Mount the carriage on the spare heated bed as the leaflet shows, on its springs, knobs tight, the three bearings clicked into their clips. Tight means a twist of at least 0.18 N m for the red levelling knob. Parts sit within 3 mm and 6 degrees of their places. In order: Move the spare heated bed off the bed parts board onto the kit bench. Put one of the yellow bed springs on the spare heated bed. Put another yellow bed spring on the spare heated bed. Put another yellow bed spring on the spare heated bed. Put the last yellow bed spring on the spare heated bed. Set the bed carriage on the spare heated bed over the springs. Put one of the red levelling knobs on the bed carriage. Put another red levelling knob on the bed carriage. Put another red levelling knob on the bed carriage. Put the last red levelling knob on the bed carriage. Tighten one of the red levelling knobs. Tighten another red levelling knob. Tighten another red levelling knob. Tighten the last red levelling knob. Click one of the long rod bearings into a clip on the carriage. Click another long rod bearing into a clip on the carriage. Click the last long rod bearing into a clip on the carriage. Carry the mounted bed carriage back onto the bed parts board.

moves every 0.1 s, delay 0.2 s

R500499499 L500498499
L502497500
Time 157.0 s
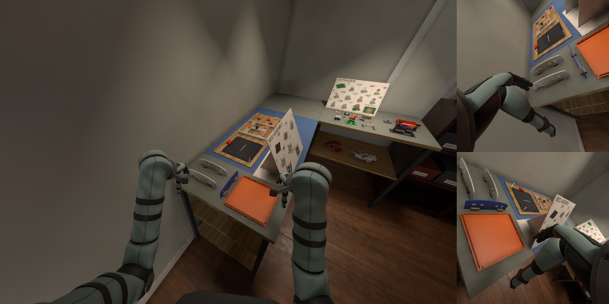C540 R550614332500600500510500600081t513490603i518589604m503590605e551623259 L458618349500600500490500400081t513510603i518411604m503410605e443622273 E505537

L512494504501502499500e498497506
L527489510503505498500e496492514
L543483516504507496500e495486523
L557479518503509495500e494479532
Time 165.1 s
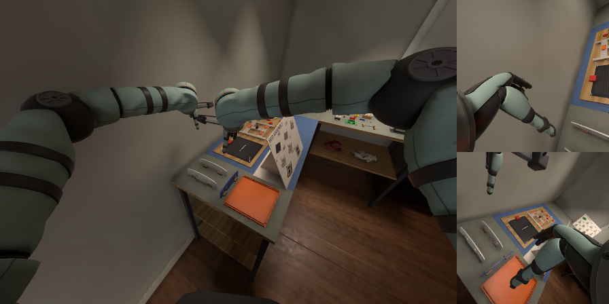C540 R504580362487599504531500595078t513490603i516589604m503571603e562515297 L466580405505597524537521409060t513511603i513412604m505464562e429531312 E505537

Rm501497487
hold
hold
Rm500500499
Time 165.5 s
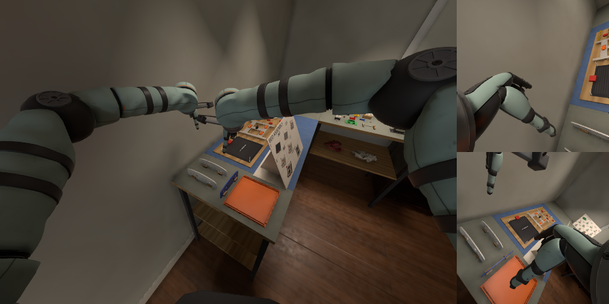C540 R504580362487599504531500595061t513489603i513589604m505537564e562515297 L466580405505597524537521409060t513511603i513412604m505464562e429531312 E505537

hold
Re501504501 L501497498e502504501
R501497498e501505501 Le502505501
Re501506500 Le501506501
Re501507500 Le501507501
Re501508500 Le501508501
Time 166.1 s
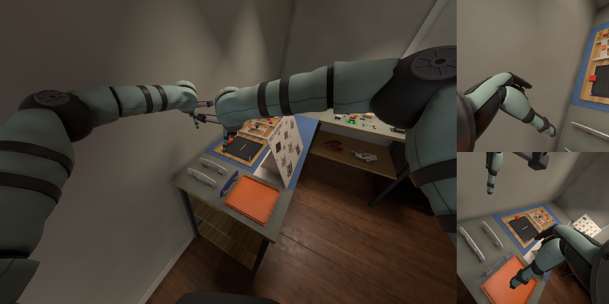C540 R504579361487599504531500595061t513489603i513589604m505537562e562515296 L466579404505597524537521409060t513511603i513412604m505464562e428531312 E505537

Re501508500 Le500508501
Re502509501 Le500509502
R501497499e502510501 L501496498e500510502
R501497499501500500500e502511500 Le500510502
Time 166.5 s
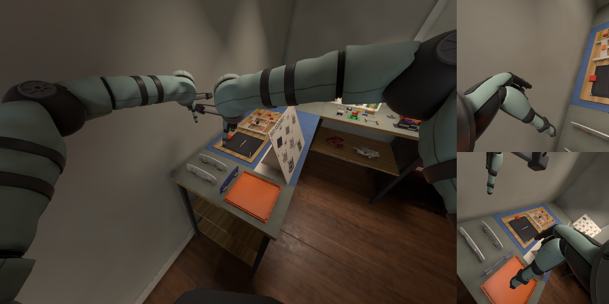C541 R504573359487599504531500595061t513489603i513589604m505537562e563511294 L465573402505597524537521409060t513511603i513412604m505464562e427527310 E505537

Re502512500 Le500512502
Re501512500 Le500512502
Re502513501 Le500513502
Re502514501 Le500513503
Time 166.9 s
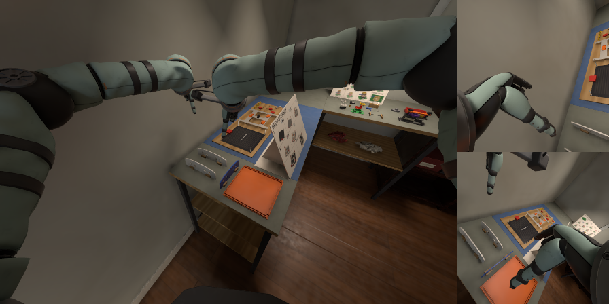C542 R503565357487599504531500595061t513489603i513589604m505537562e564507291 L465565399505597524536521409060t513511603i513412604m505464562e426523307 E505537

Re501513501 Le500513503
Re501513501 Le500513503
Re501514502 Le501513503
R501498498e501515502 Le501514504
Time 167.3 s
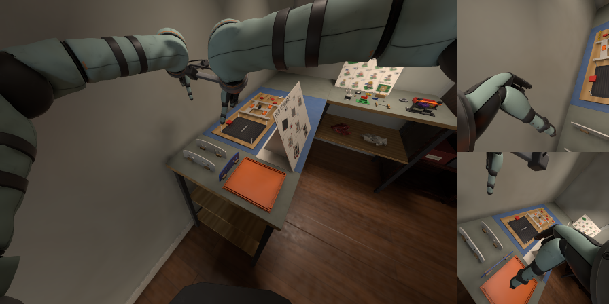C544 R503555352487599505531500595061t513489603i513589604m505537562e564502286 L465555395506597524537521409060t513511603i513412604m505464562e424518303 E505537

Re500515502 Le501515504
Re500516502 Le501516504
Re500517503 Le501516505
Re499517503 Le501516505
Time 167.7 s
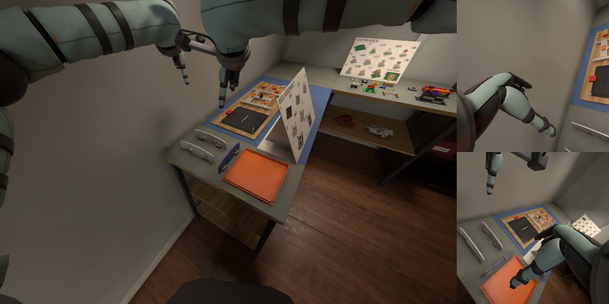C547 R502544347487599505531500595061t513489603i513589604m505537562e564498281 L464545390506597524537521409060t513511603i513412604m505464562e423513299 E505537

Re499517503 Le502516505
Re499518504 Le503517506
Re498517504 Le503517506
Re498517503 Le503516506
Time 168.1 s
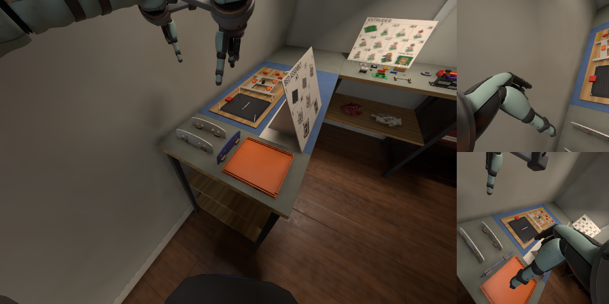C550 R502533341487599505531500595061t513489603i513589604m505537562e564492275 L464533383506597524536521409060t513511603i513412604m505464562e422508294 E505537

R500499498e497518504 Le504516506
Re497519504 L501499498e504517506
Re497519504 Le505518507
R501499499e497517504 Le505516507
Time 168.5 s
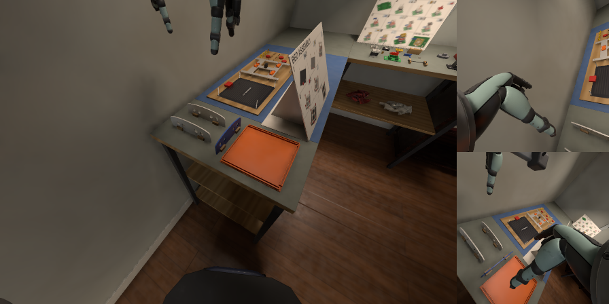C553 R501521334487599505531500595061t513489603i513589604m505537562e563487269 L463521377506597524537521409060t513511603i513412604m505464562e422503289 E505537

R501500499e497514504 Le505513506
Re497512504 L501499498e505510505
Re497511504 Le505510505
hold
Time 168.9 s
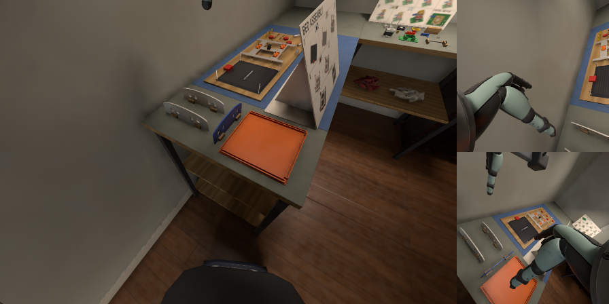C556 R500510328487599505531500595061t513489603i513589604m505537562e562483264 L462510371506597524537521409060t513511603i513412604m505464562e422498284 E505537

Re498508504 Le504507504
R501501499 L501500499
hold
R501498499
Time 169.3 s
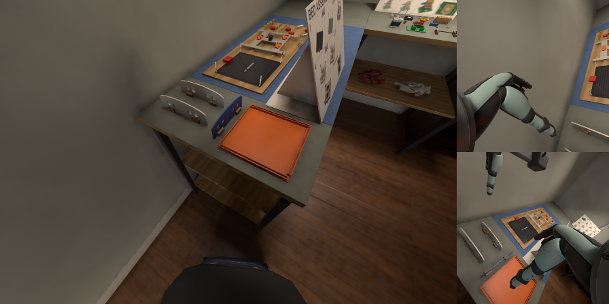C557 R500505325487599505531500595061t513489603i513589604m505537562e561481262 L462505368506597524537521409060t513511603i513412604m505464562e423496282 E505537

hold
hold
hold
hold
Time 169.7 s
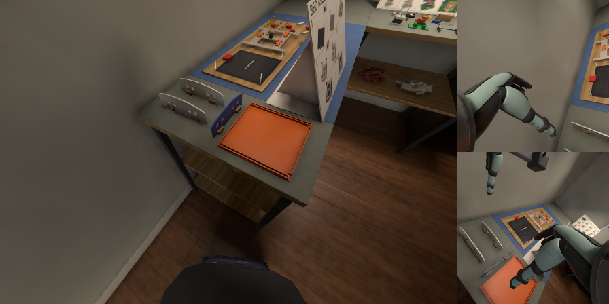C557 R500505325487599505531500595061t513489603i513589604m505537562e561481261 L462505368505597524537521409060t513511603i513412604m505464562e423496282 E505537

B501500495
B502499485
B504498472
L503499499 B506497459
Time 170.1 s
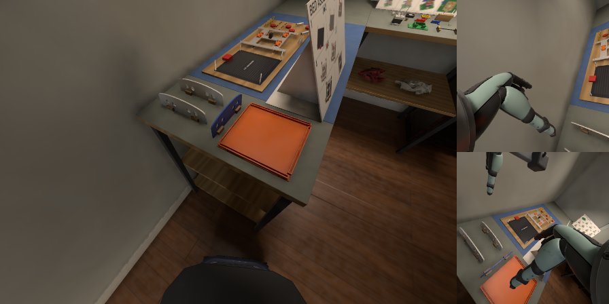C557 R500505325487599505531500595061t513489603i513589604m505537562e561481262 L462505368506597524537521409060t513511603i513412604m505464562e423496282 E505537

B508497447
B510496438
B511496432
B511495428
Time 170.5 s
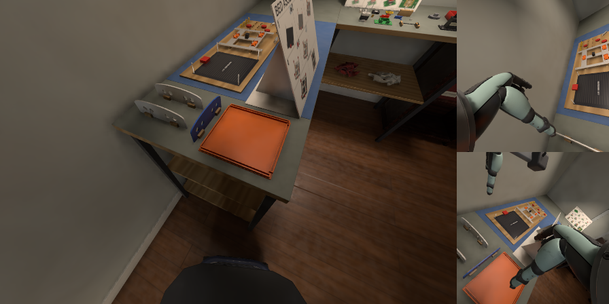C557 R500505325487599505531500595061t513489603i513589604m505537562e561481262 L462505368505597524537521409060t513511603i513412604m505464562e423496283 E505537

R501499498 B511495427
B510495429
B510495433
B509496439
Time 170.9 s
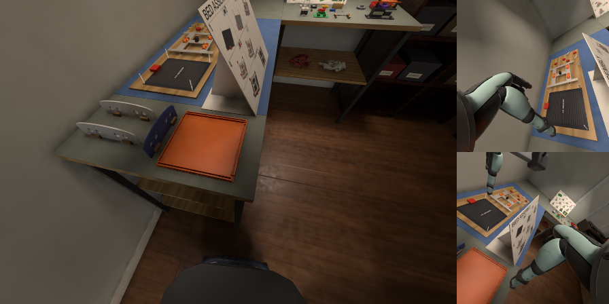C557 R500505325487599504531500595061t513489603i513589604m505537562e561481261 L462505368505597524537520409060t513511603i513412604m505464562e423496282 E505537

B508497449
B506498461
B504498473
B502499487
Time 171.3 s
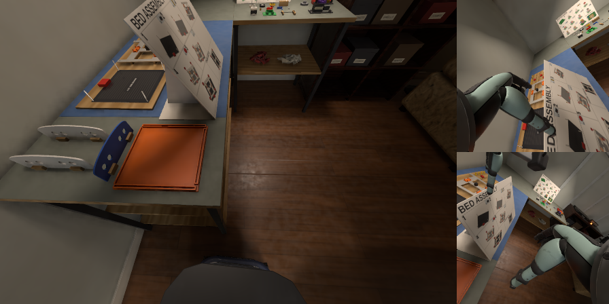C557 R500505325487599504531500595061t513489603i513589604m505537562e560481261 L462505368505597524537521409060t513511603i513412604m505464562e422496282 E505537

B501505497
B502516500
B504530501
B506542501
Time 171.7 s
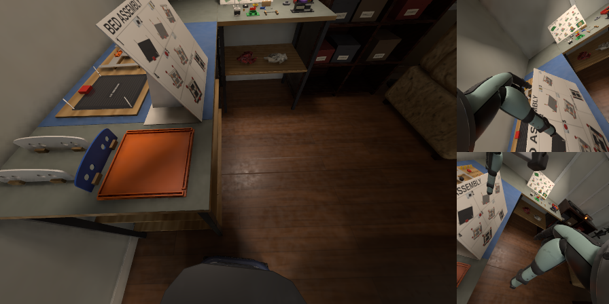C557 R500505325486599505531500595061t513489603i513589604m505537562e559481261 L462505367505597524537521409060t513511603i513412604m505464562e421496282 E505537

B508551501
B509556501
B509558500
B508555500
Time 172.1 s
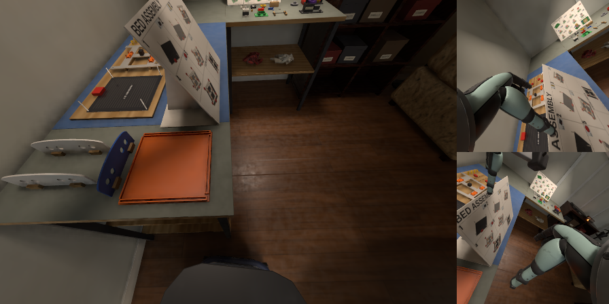C557 R499505325487599504531500595061t513489603i513589604m505537562e560481262 L461505368505597524537521409060t513511603i513412604m505464562e422496283 E505537

B507549500
B506539501
B504526501
B502513500
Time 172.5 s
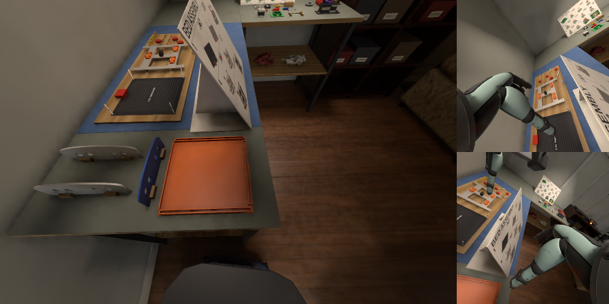C557 R500505325487599504531500595061t513489603i513589604m505537562e562481261 L462505368506597524537520409060t513511603i513412604m505464562e424496282 E505537

hold
hold
hold
hold
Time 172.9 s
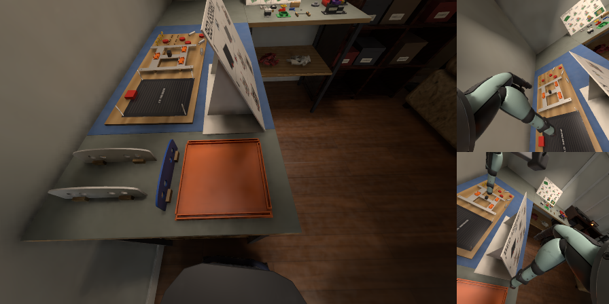C557 R501505325487599504531500595061t513489603i513589604m505537562e563481261 L463505367506597524537521409060t513511603i513412604m505464562e424496282 E505537

hold
hold
hold
hold
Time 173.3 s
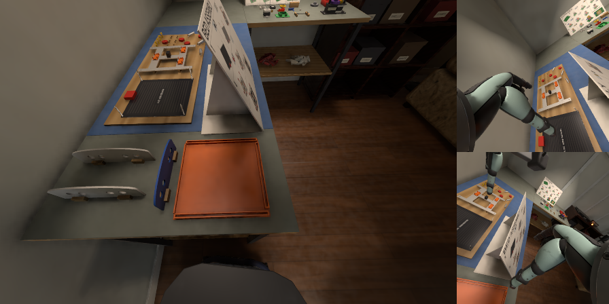C557 R500505325487599504531500595061t513489603i513589604m505537562e561481262 L462505368506597524537521409060t513511603i513412604m505464562e423496282 E505537

hold
E500499
E504486
E511459
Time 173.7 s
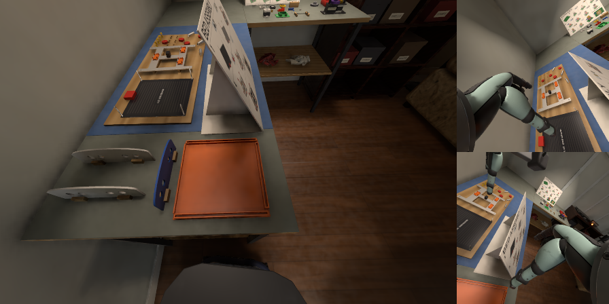C557 R500505325487599505531500595061t513489603i513589604m505537562e560481262 L462505368505597524537521409060t513511603i513412604m505464562e423496282 E505537

E520426
E527401
E529393
E526405
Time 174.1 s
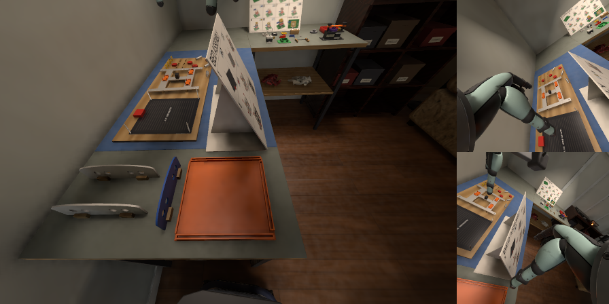C549 R503508323487599505534500594061t513489603i513589604m505537562e562484258 L466508367506597524534521408060t513511603i513412604m505464562e425499283 E508529

E518434
hold
hold
hold
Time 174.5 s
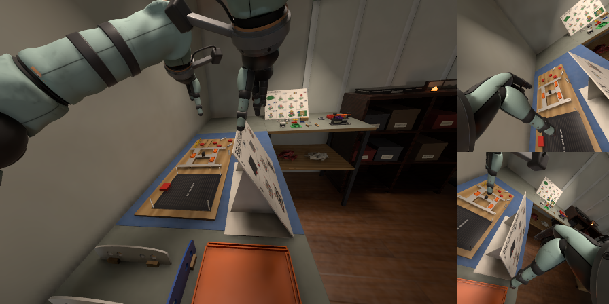C524 R513517319488599506543500590061t513489603i513589604m505537562e564493248 L481517367509597523524521405060t513511603i513412604m505464562e430508288 E514505

hold
hold
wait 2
Le503497498
Le504490493
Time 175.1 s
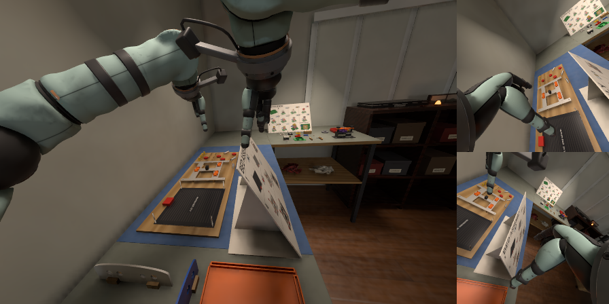C521 R514518319488599506545500589061t513489603i513589604m505537562e564494247 L482518367509597523523521405060t513511603i513412604m505464562e431509288 E515502

Le506486490
Le507486490
Le508487490
Le509488491
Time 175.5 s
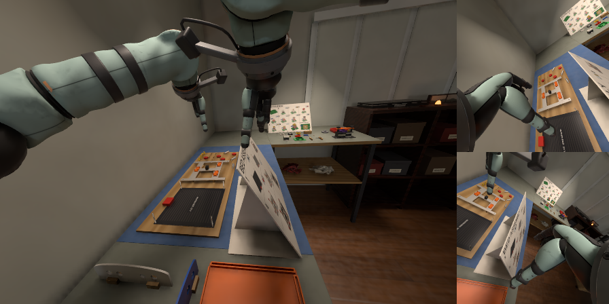C521 R514518319488599506545500589061t513489603i513589604m505537562e564494247 L482519367509597523523521405060t513511603i513412604m505464562e432505285 E515502

hold
hold
hold
R494498497501501501500t500504501i500497501e498504505 L496502502t500496501i500504501
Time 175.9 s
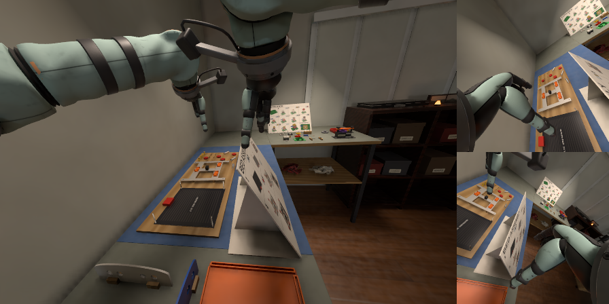C521 R514519319488599506545500589061t513489603i513589604m505537562e564494247 L482518367509597523523521405060t513511603i513412604m505464562e433500281 E515502

R487498494502503503500t500509501i500491501e496506507 L490506507501499500500t500491501i500510501e496510508
R475498490503505506500t500511501i500489501e491507509 L481512514502498500500t500489501i500512501e492514511
R464498487505507509500t500513500i500488500e486508511 L473517521503497500500t500487500i500509499
R458501486506508510500t500512500i500488500e482509511 L469520525503497500500t500488500i500508499
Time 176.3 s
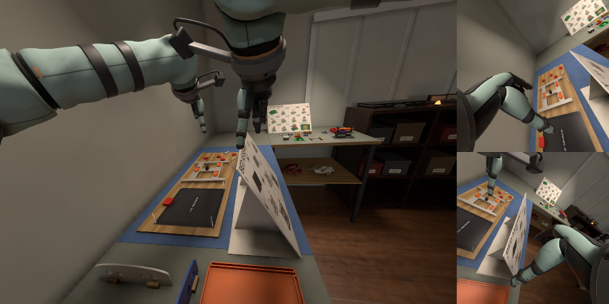C521 R511518318486599508546499589055t513493604i513585605m505537562e563495248 L480520369509597524523521405054t513507604i513417606m505464562e432501282 E515502

R459508487506508509500t500512500i500487500e480507508 L467522526503497501500t500488500i500510500
R468522494504506507500t500514500i500487500 L466523527503496501500t500487500i500513500
R477534500502503505500t500512500i500488500 L467522526503496500500t500489500i500512500
R487542504501502502500t500509500i500495500 L469524526503497501500t500490500
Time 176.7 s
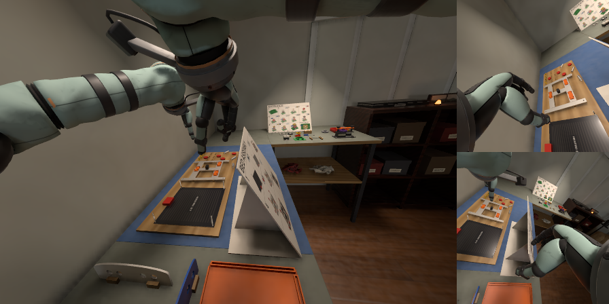C522 R494520313474595518556499583033t513508605i513569605m505537562e556497251 L467529380507596528527525407033t513492604i513430605m505464562e427507286 E515502

R492544506t500507500i500496500 L471526525503497501500t500493500i500505500
R493544508t500503500i500497500 L474528521503498500500t500499499i500505499
R494543509t500501499 L478529517503498500500t501487496i502517495m500500498
R495539512t501512497i501487497m500500498 L482531513t499500500i500501500m500499500
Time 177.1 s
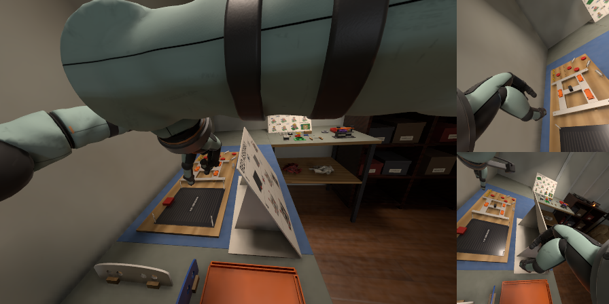C521 R486538315472593521560500580016t513520605i513560605m505537562e553502256 L453541392505595531532528409015t513480605i513441605m505464562e424516290 E515502

R497536515t500502499i500498499m499500500 L486533510t501490498i501507498m500500499e501516509
R499532519t501510498i501491498m500500499 L490533507t499504502i498492503m500500501
R499528520t499495502i499505502m500500501 L493532505501499501500i499495501
R500526521 L493533504
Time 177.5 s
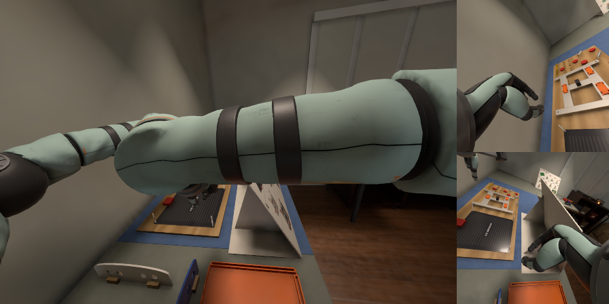C521 R483556321472594521559500580004t514527603i514551604m505537561e550511263 L444555399504594533534530411006t513475603i514449604m505463562e422523293 E515502

R501524522i499506501 L494532503
R500524522t500497500 L494532503t500501500
R500524522 L494530503
R501524522 L495523502
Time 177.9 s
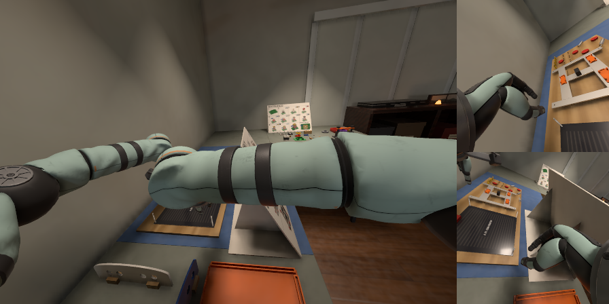C522 R483569331472594521559500580010t513523605i513555605m505537562e547521268 L440571402503594534534531411011t513477605i513444605m505463562e421529296 E515502

R501522521501500501500e493531509 L497515501
R500517516e493530508 L499507499
R501511511e494523505
R502504505
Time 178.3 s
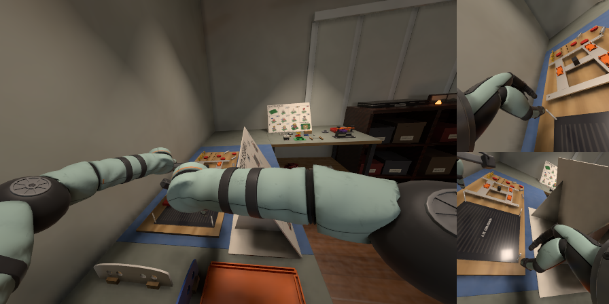C522 R482580341471594520559501581012t513522604i513556605m505537562e544532272 L438582404503594534534531411011t512477605i513444605m505463562e421534298 E515502

R501500500
hold
hold
R500503499t500502500i500498500 L501503498t500498500i500501500
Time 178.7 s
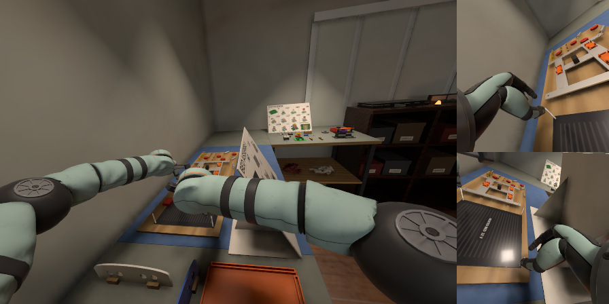C521 R482584345471593521559500581012t513522604i513556605m505537562e543538273 L438583404503594534534531411011t512478605i513444605m505463562e421535298 E515502

R500508499t500505499i500496499 L502509498t500495499i500503499
R500510499t500502500i500499500 L502512498t500499500i500501500
R500511499t500505499i500495499 L501513498t501495499i501503499e507507504
R500511498t501511497i502489497m500500497 L500511498t501490497i501509498m500500498
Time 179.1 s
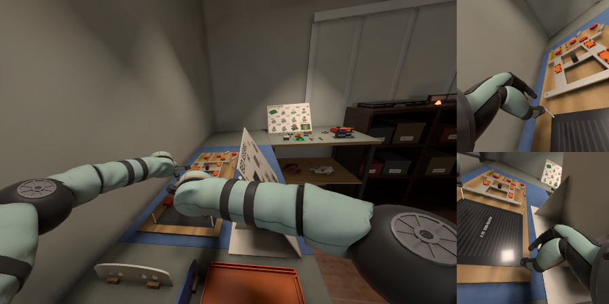C521 R482586345471593521559500581009t513524604i513555605m505537562e542539273 L438585404504594534534531411009t513476604i513445605m505463562e421536298 E515502

R501509498t500501500i500499500m500499500 L501508497t500501501i500499501m500500501
Rt499496501i499505501m500500501 L501504497t500499500i500500501m499500500
R501500498t499493502 Lt499506502i499495502m500500501
Ri499504501
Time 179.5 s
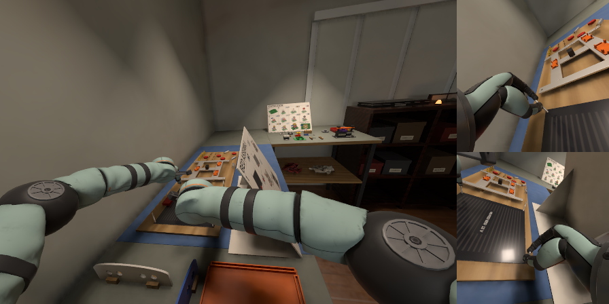C522 R482591345471593521559500580000t514531603i514547603m505537561e542541274 L438591404503594534534531411000t513469603i514451604m505463561e422537299 E515502

hold
Rt500503500i500499500 Lt500497500i500504500
R501498498t500506500i500496500 Lt500494500i500506500
Rt500505500 L500498498i501507500
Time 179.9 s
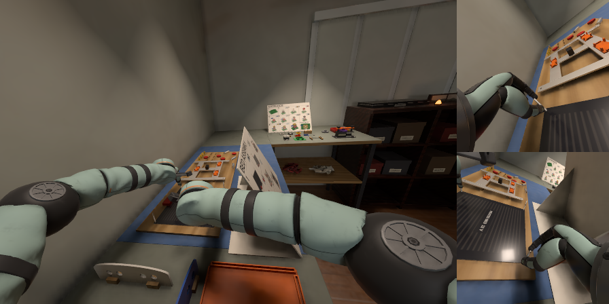C522 R482591345471593521559500581008t512525604i513554605m505537563e542542274 L438591404503594534534531411007t512475605i513446606m505463562e422537299 E515502

Rt500505500i500496500 Lt500494500i501507500
Rt500504500i500495500 Lt500495500i501507500
R501498498t500504500 Lt500495500i501506499
Rt500504500i501495500 Lt501496499i501507498
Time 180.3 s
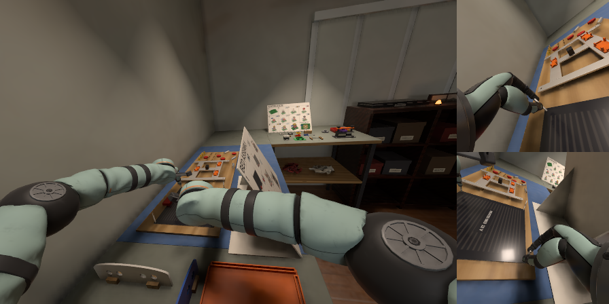C522 R482591345471593521559500581000t513531604i513550605m505537563e542542274 L438591404503594534534531411000t513468605i513453606m505463562e422537299 E515502

Rt500505500i501495500 Lt501491496i502512495m500500498
Rt500502499i500497499 Lt502485493i503518492m500500497
Rt501508497i501492497m500500498 Lt502484493i503518492
Rt502514494i503486494m500500497 Lt501489496i502512496m500500497
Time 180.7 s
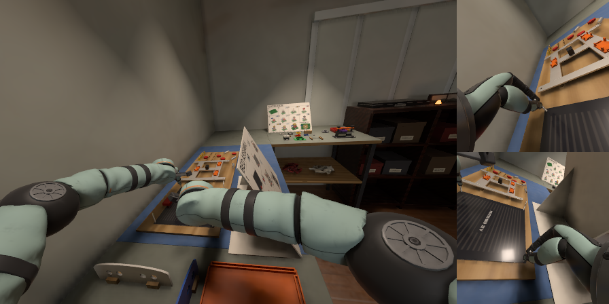C522 R482591345471593521559500581000t513534605i514547606m505537563e542542274 L438591404503594534534531411000t513467605i514455606m505463561e422537299 E515502

Rt502516493i503485493 Lt501496499i500503499m500500497
Rt501510496i501490496m500500497 Lt502495498i500505498
Rt501507498i498493497m500500497 Lt503492497i501508496m500500497
Rt502501500i498499499 Lt503489496i502511496
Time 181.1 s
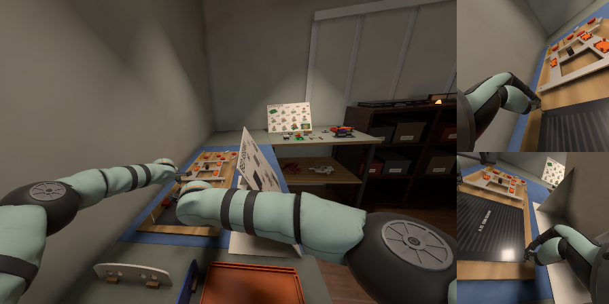C522 R482591345471593521559500581000t513538603i517542604m505537560e542542274 L438591404503594534534531411000t511465604i515459605m505463558e422537299 E515502

Ri499497499m500500497 Lt503487495i502512495m500500498
Rt503504498i500495498 Lt503486495i501513494m500500498
Rm500500498 Lt503485494i499514493
Rt504507498i501493497m500500498 Lt503493497i501506497m500500498
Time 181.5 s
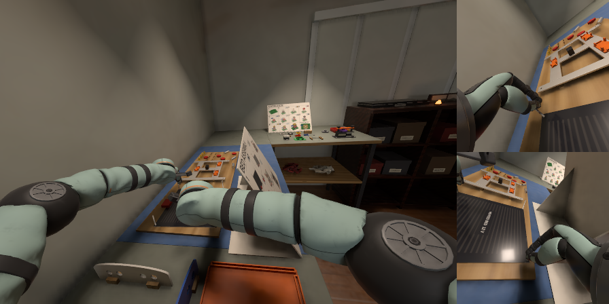C522 R482591345471593521559500581000t509537603i514544605m505537556e542542274 L438591404503594534534531411000t511464604i516460605m505463555e422537299 E515502

Rt505508498i502492497m500500498 Lt504498499i501500500m500499498
Rt505509497i502491496m500500498 Lt504499499m500499500
Rt505508497i501492497m500501498 Lm500500502
R501497498t504503499i499496499 L501497497t502498499i500501499m500500503
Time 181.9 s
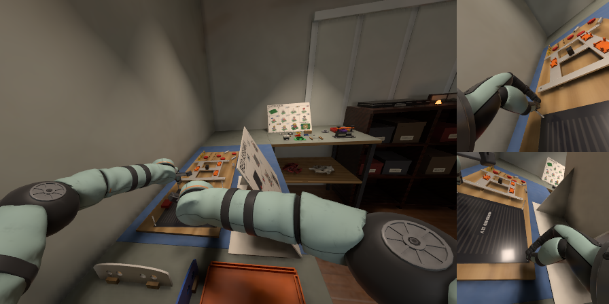C522 R482591345471593521559500581000t509538603i515542604m505537554e542542274 L438591404503594534534531411000t510465603i515459605m505463553e422537299 E515502

R501496498 L501496497m500500503
R501495498 L500494497m500500502
R501493498t505505499i501495498m500500501 L500492497
R501491498t505506498i501493497 L501491498
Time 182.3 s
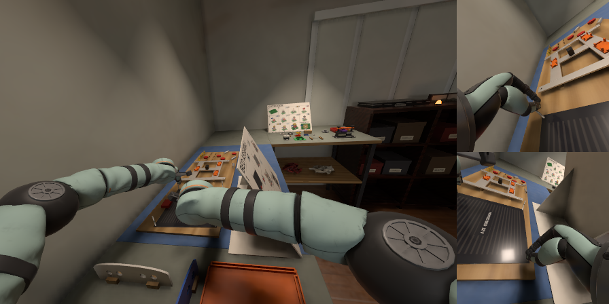C522 R482591345471593521559500581000t509537603i514543605m505538553e542541274 L438591404503594534534531411000t510466603i515458605m505463556e422537299 E515502

R501491498t505508497i502492496 L501491498m500500501
R501492498t505510497i502491496m500500499 L501492498
R501493499t506511496i502490495m500500499 L500493497
R501494499t505512495i501489495 L500494497t502501501i500498501m500501505
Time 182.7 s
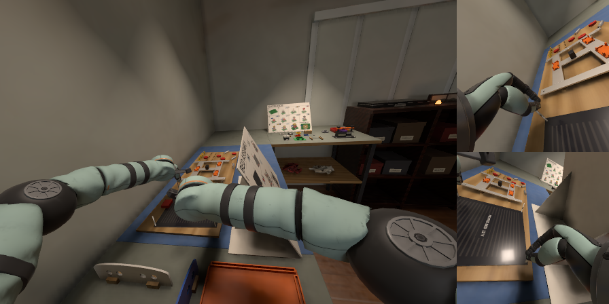C522 R482588345471593521559500581000t509537603i515542604m505538553e542540274 L438588404504594534534531411000t510466603i515458605m505463557e422536299 E515502

R500495498t505509497i500491496m500500499 L501495498
Rt504500500i499500500m500501498
Rt505498501i500502501m500500501 Lt501499500
Rm500499503 Li500501500
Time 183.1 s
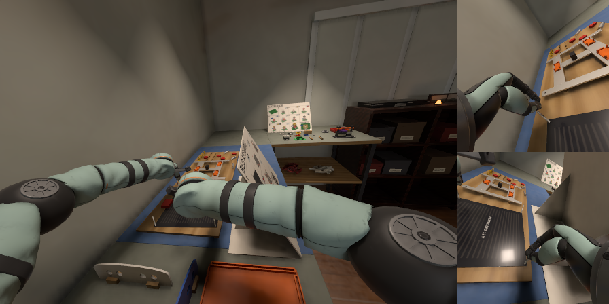C522 R482586345471593521559500581000t507539602i514540604m505538552e542539273 L438586404503594534534531411000t511467604i515456606m505464561e421536298 E515502

Rt504500500m500498504 Lt500498500i499501500
Rm500499503 Lt500503501i499496501m500500504
Rm500500502 Lt500514503i499483503m499497518
Rm500500502 Lt501532502i501466501m498479536
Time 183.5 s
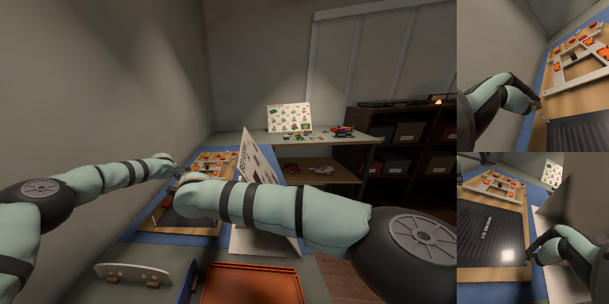C522 R482586345471593521559500581000t509537603i515543605m505537555e542539273 L438586404503594534534531411000t511466604i515455606m505464562e422536298 E515502

Lt501539499i503464499m498459538
Ri501500500 Lt501531497m499451525
Lt501519496i503486497
Li501490497
